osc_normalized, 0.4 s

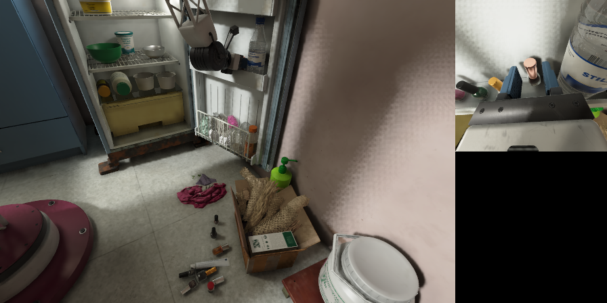R 999 46 617, 90 35 -27, 37 -93 2, 39. Camera 518 -709 846, 40 69 -61, 87 -48 3

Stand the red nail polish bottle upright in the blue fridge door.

[-0.327, -0.125, 0.180, 0.000, 0.000, 0.000, 0.16]
